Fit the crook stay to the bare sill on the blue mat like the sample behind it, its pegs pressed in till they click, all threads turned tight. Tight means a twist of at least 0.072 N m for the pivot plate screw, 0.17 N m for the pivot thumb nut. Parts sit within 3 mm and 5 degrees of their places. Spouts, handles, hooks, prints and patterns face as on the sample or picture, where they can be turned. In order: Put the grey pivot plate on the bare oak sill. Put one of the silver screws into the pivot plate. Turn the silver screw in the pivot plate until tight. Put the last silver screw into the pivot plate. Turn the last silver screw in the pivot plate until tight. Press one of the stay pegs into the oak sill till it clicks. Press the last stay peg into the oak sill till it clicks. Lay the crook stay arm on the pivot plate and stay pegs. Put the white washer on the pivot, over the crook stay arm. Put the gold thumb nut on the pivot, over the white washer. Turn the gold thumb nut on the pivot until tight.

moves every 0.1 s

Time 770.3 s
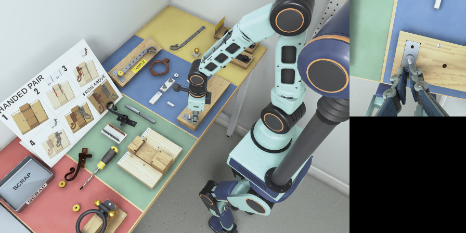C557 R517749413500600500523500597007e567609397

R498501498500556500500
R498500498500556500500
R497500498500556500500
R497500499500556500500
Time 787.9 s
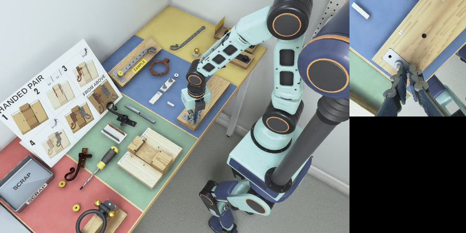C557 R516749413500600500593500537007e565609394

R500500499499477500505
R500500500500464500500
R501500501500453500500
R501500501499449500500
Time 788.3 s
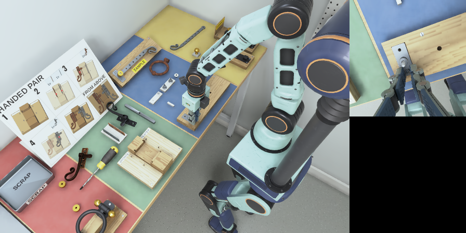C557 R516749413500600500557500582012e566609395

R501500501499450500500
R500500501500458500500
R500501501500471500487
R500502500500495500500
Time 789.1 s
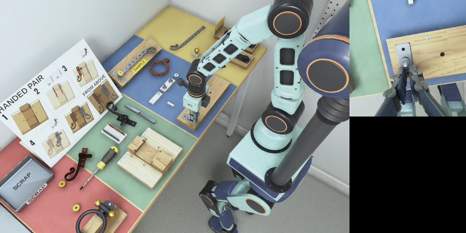C557 R516749413500600500559500581007e566609395

R500503499500552499500
R499503499500544500500
R499503499500533500500
R499503499500519500500
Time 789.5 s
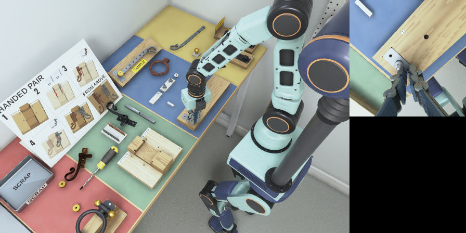C557 R516749413500600500592500538007e565609394

hold
hold
hold
R499501499500490500510
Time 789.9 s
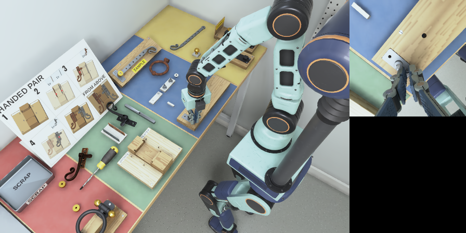C557 R516749413500600500593500538008e565609394

R500500500499477500505
R500500500499464500500
R501501501500454500500
R501500501500448500500
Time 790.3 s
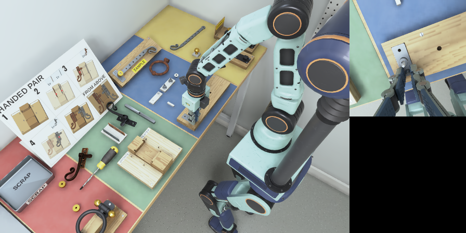C557 R516749413500600500557500582012e566609395

R501500501500449500500
R500500501500459500500
R500501501500471500487
R500502500500494500500
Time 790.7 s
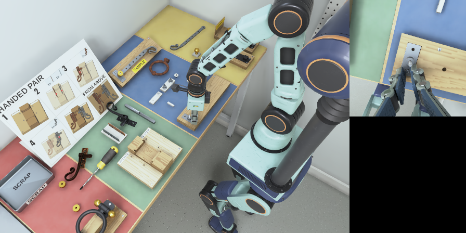C557 R516749413500600500508500600011e566609396

R500503500500518500500
R500503500500536500500
R499503500500548499500
R500503499500553499500
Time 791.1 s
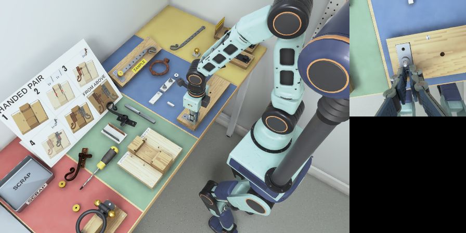C557 R516749413500600500558500581007e566609395

R499503499500553500500
R499503499500544500500
R499503499500533500500
R499503499500518500500
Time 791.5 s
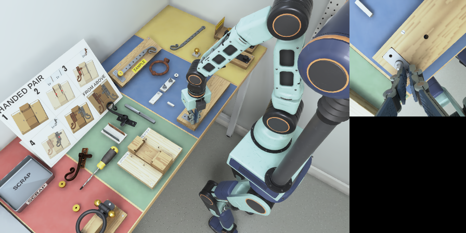C557 R516749413500600500593500538007e565609394

R499503499
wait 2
R499501499
R499500499499501500510
R499500499499501500506
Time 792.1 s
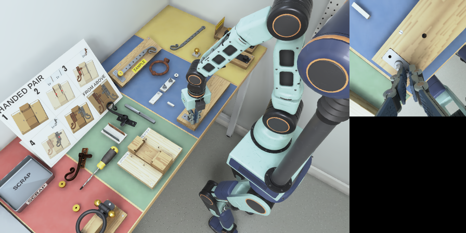C557 R516749413500600500593500536007e565609394

hold
hold
R500499500500501500500
R500494500
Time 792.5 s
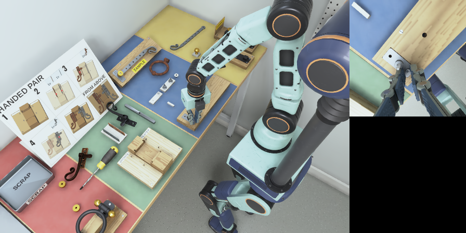C557 R516749413500600500594500535013e565609393

R500488500
R499477501
R497469503500500500504
R491472510500496500500
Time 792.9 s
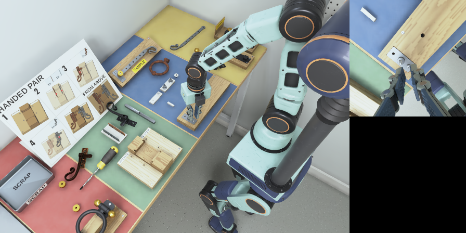C557 R515740413500600500594500535013e573607390

R482481518500492500500
R471491528500487499500
R464498535500485499500
R461501540500484500500
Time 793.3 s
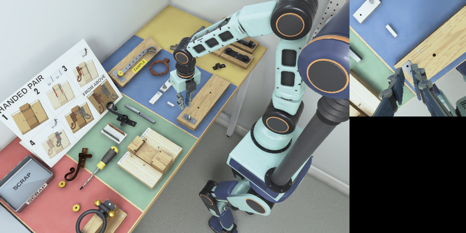C557 R504735424500600500586500551017e565609395

R461501540500483501500e469514530
R461500539500483501500
R460500539500483501500
R463503536501482501500
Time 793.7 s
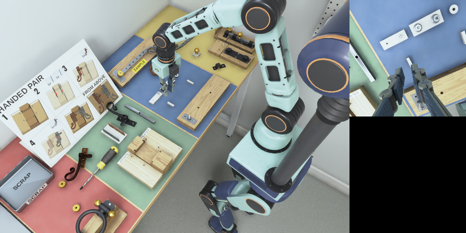C557 R487735442500600499571500571017e552616408

R468507532501483501500
R477517523501490501500
R486525514
R494523506
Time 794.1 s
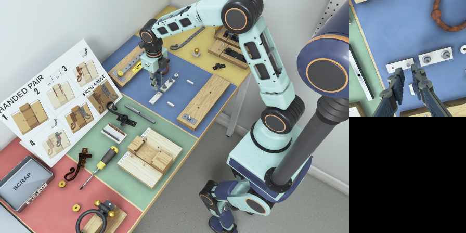C557 R477741452501600499559500581017e542625417

R498516502
R501508499
R500502499500499500500
R500499500
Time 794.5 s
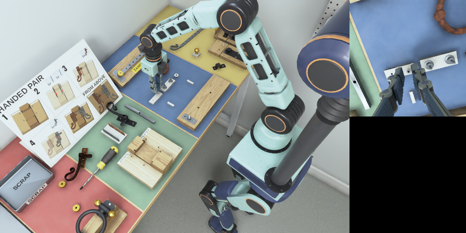C557 R477746453500600500558500581017e541626418

R500500500500500500500
R500501500
R501503500
R501507500
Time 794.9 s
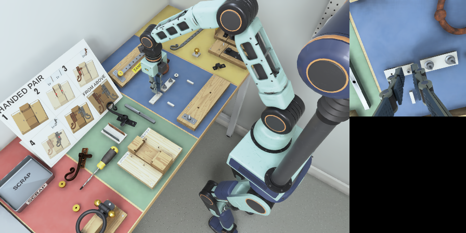C557 R477747453500600500558500581017e540626418

R501510500
R500511499
R500510499
R500508500
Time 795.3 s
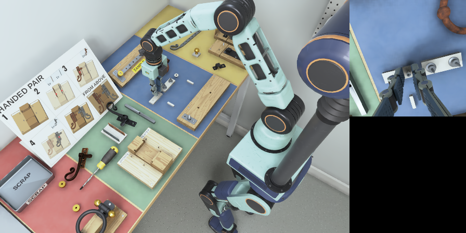C557 R477751452500600500558500581017e539628419

R500505500
hold
hold
hold
R500500500500500500483
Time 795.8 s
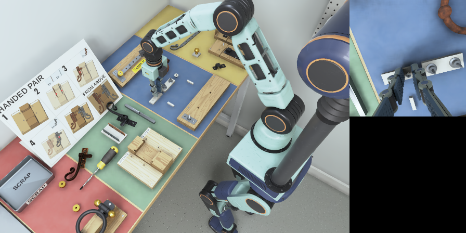C557 R477752452500600500558500581017e538628420

hold
hold
hold
hold
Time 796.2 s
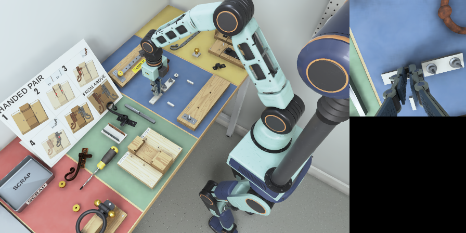C557 R477752452500600500558500581008e538628420

hold
R500497500
R500493500
R501484499
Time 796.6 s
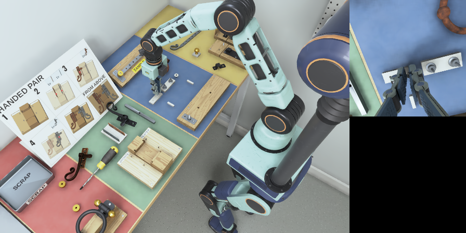C557 R477750452500600500558500581007e539628419

R502475498
R506469493500499500500
R512469486500496500500
R518474479500487500500
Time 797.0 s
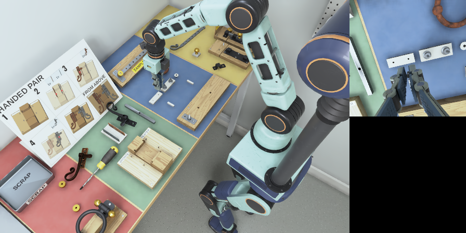C557 R480737448499600500554500584007e546621414

R524484473500475499500
R528493469500468499500
R531498464499467499500
R533499462499469499500
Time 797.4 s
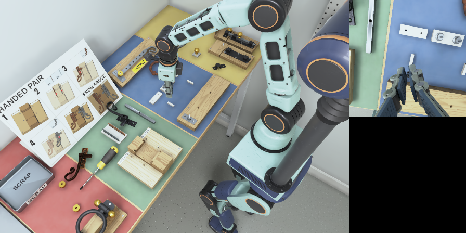C557 R493734434500600500511500599007e557614406

R532500462499471500500
R529502467499474500500
R523504474499478499500
R515511483499485499500
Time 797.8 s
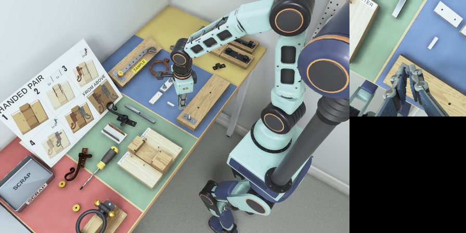C557 R504735421500600500475500597007e567609397

R507520491500493499500
R502522496
R500517499
R500510500
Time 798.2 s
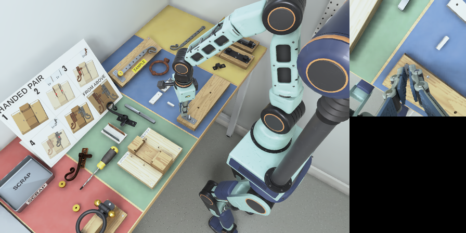C557 R505743419500600500472500596007e564610400

hold
hold
hold
R501502500
R501505500
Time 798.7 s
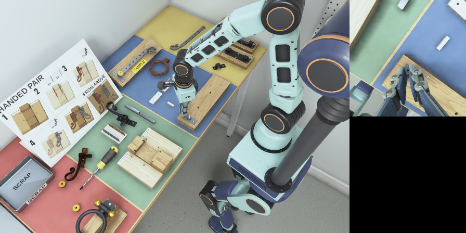C557 R505744419500600500472500596007e563610400

R500506500
R500505500
R500503500
R500502500
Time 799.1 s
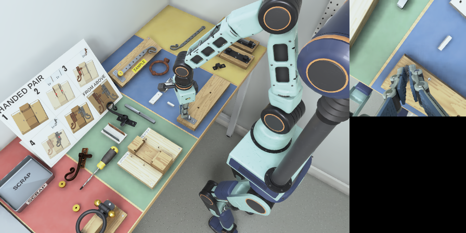C557 R505746419500600500472500596007e562611401

hold
hold
R500500501
hold
R499501500
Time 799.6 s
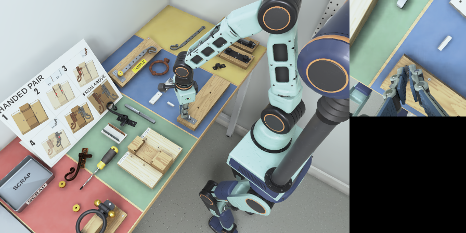C557 R505746419500600500472500596007e562611402

hold
R500501499
R501501500
hold
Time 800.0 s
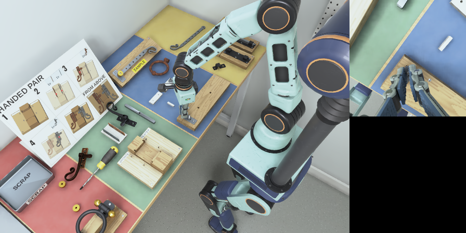C557 R505747419500600500472500596007e561611402

hold
hold
R500501500
hold
R500501500
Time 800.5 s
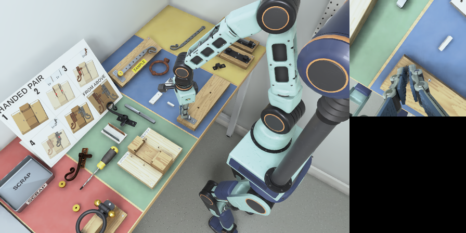C557 R505747419500600500472500596007e561611402

hold
hold
R500501500
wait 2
R500501500
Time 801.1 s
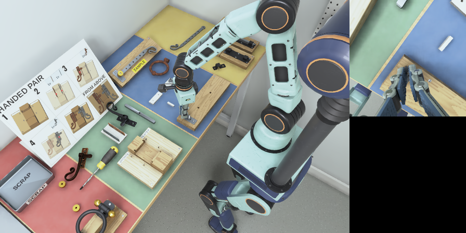C557 R505748419500600500472500596007e561611402

hold
hold
hold
R500502500
R500504500
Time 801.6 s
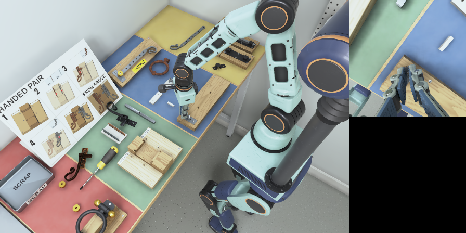C557 R505748419500600500472500596007e560612403

R500505500
R500504499
R500502500500500501500
hold
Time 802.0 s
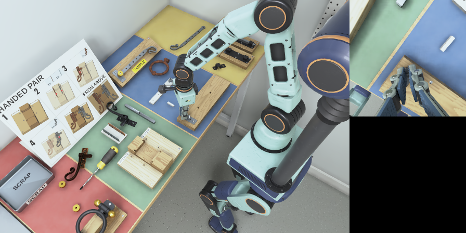C557 R505749419500600500472500596007e560612403

hold
R500501501500516500500
R500500502500533500500
R500500503500546500500
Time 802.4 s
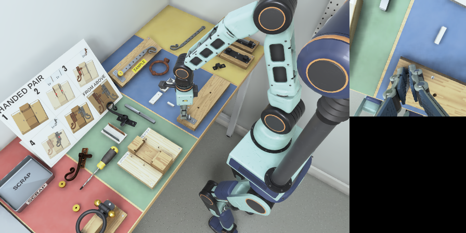C557 R505749420500600500504500600007e559612402

R501500503501553500500
R501500503501555500500
R502500502500556500500
R502500502500556500500
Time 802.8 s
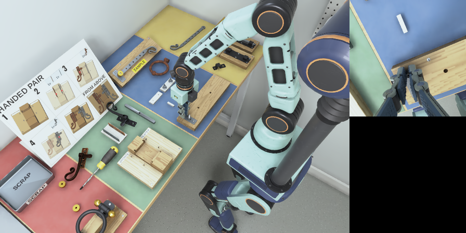C557 R506749421499600500576501565007e558612399

R503499501500554499500
R502499500500548499500
R502499500500536500510
R500499499500506500505
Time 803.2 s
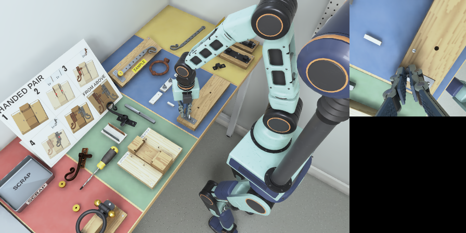C557 R507749421499600500599501511010e558611397

R498499499500476500500
R498500500500456500500
R498501499500447500500
R498500498500444500500
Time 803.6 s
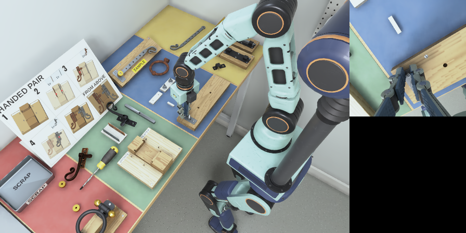C557 R506749420500600500572500570013e558612399

R498500498500443500500
R499500498500445500500
R499500497500447500500
R500500497500452500500
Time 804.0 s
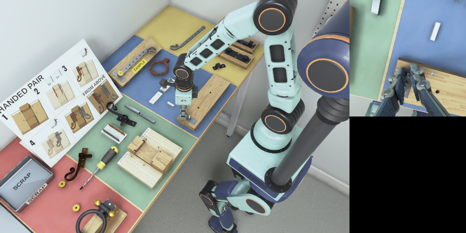C557 R505749419500600500499500600013e559612401

R500500498499465500487
R500500500499494500500
R500500501500524500500
R500500502501543500500
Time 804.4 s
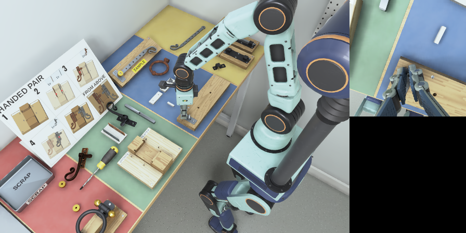C557 R505749420500600500504500600008e559612402

R501500503501552500500
R501500503500555500500
R502500502500556500500
R502500502500556500500
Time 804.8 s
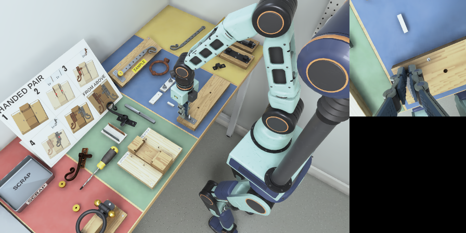C557 R506749421500600500576500565007e558612399

R502500501500555500500
R502500501500547499500
R502500500500535499510
R500500500500506500505
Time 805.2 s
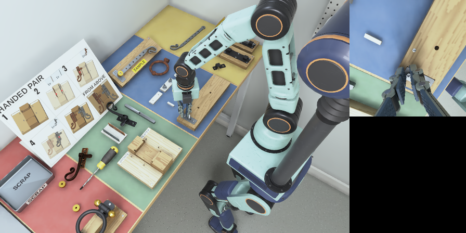C557 R507749421500600500599500511015e557612397

R499500500500476500500
R498501500500456500500
R497500498500448500500
R498500498500445500500
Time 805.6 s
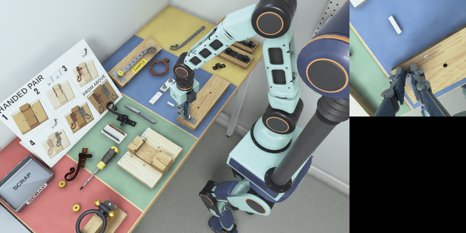C557 R506749420500600500572500570013e558612399

R498500498500444500500
R499500497500444500500
R499500497499445500500
R500500497499452500500
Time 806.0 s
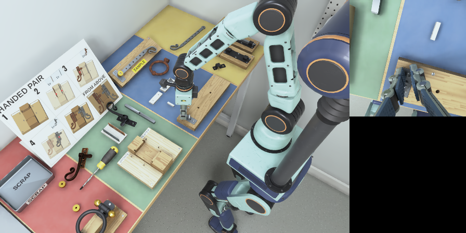C557 R505749419500600500499500600013e559612401

R500500498500465500487
R500500500500495500500
R500500501500525500500
R500500502500544500500
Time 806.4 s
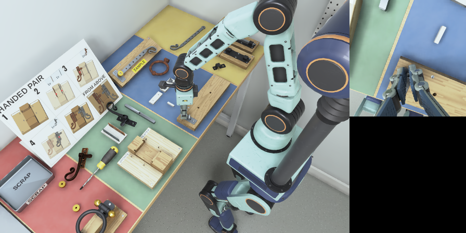C557 R506749420500600500504500600008e559612402

R500500503500552500500
R501500503500555500500
R502500502501556500500
R502500502501556500500
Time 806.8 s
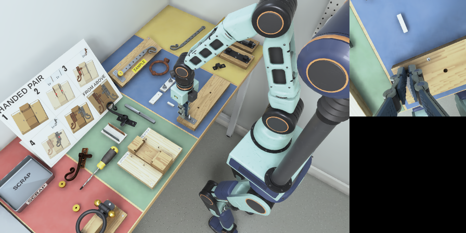C557 R506749421500600500576500565008e558612399

R502500501501554500500
R502500501500547500500
R502500500500535500510
R500500500500506500505
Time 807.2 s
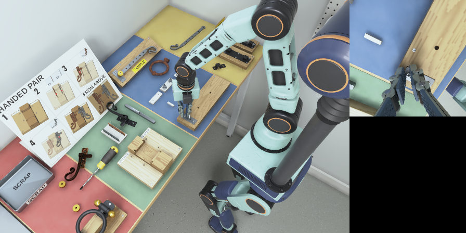C557 R507749421499600500599501511015e558611396

R499500500500476499500
R498501500500456499500
R497500499500447500500
R498500498500444500500
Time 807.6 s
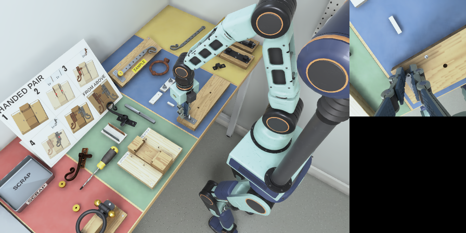C557 R506749421500600500572500570013e558612398

R498500497500445500500
R499500497499444500500e505501511
R500500497499445500500
R500500498499452500500
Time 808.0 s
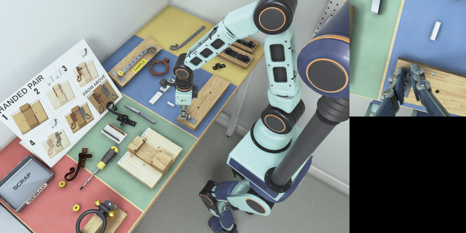C557 R506749419500600500498500600013e559612402

R500500498500465500487
R499500500500495501500
R500500501500524501500
R500500502500544500500
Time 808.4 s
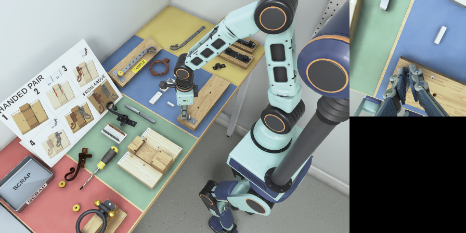C557 R506749420499600500503500600008e560612402

R500500503500553499500
R501500503500555500500
R501500502501556500500
R502500502501557500500
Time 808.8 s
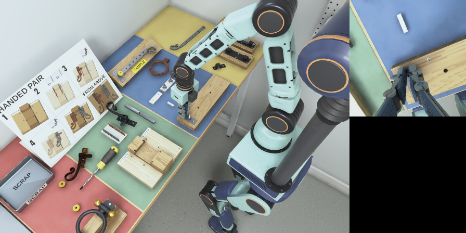C557 R506749421500600500576500565007e558612400

R502500501500554500500
R502500501500548500500
R502500500500538499500
R501500500500522500500
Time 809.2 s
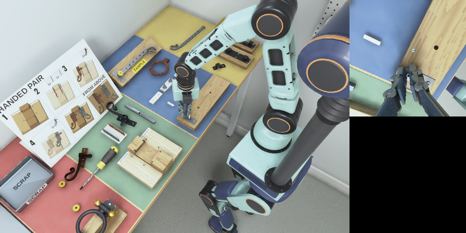C557 R507749421500600500600500507007e558612397

R500500500500508500500
hold
hold
R499500500500483500510
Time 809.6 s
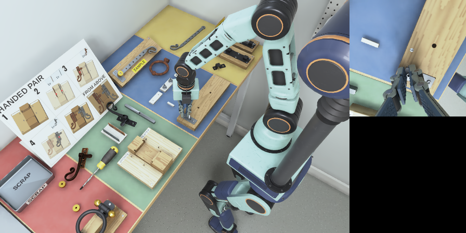C557 R507749421500600500600500506007e558612397

R498500499500466500505
R498500499500454500500
R498500499500448500500
R498500498500445500500
